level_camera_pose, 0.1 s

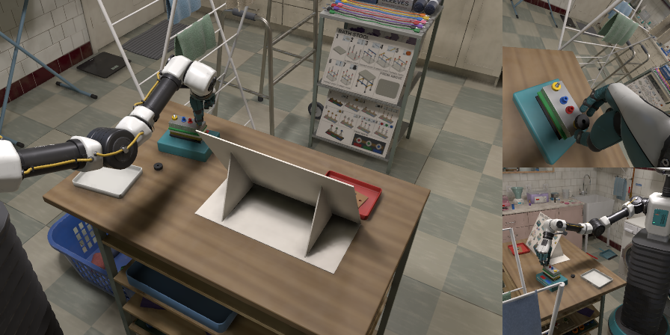R -166 866 1250, 0 100 -1, -13 1 99, 31, tips 15 24 124, 24 69 126, 6 70 125, -10 40 65, -21 39 59. Base. Camera 993, 0 65 76, 100 1 0
R459716563500600499487501599031t500500500i500500500m500500500r500500500l500500500 B500500500

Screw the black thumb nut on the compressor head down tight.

R458716563500600499477501597021t500505500i500495500m500495500r500501502l501500500
